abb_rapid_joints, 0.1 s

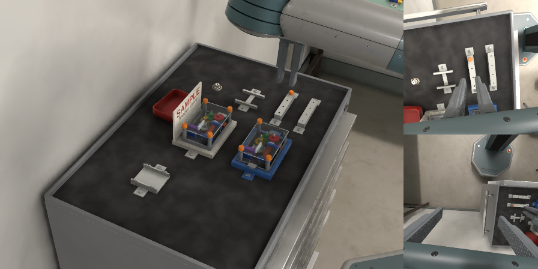R joints -42 137 78 106 -50 101 -116, 472 -226 415, 0 0 -100, 0 100 0, 128. L joints 108 30 -111 119 -82 73 0, 506 109 91, 0 1 -100, -100 -9 0, 20. Torso joints 790. Base. Camera 121 1153 858, 38 -65 -66, -85 -53 3
T_ROB_R: MoveAbsJ [-41.5,137.3,77.8,106.3,-50.3,100.7,-116.4], vmax, fine, tool0;
T_ROB_R: g_MoveTo 128.0;
T_ROB_L: MoveAbsJ [107.6,29.8,-111.3,119.3,-82.4,72.5,0.3], vmax, fine, tool0;
T_ROB_L: g_MoveTo 20.4;
Set_torso [790.5];
Set_base [0.0,0.0,0.0];

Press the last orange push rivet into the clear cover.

T_ROB_R: MoveAbsJ [-41.4,137.4,77.8,106.3,-50.2,100.7,-116.3], vmax, fine, tool0;
T_ROB_L: MoveAbsJ [105.0,24.3,-111.5,117.2,-84.6,70.4,4.4], vmax, fine, tool0;
Set_base [0.0,0.1,0.0];
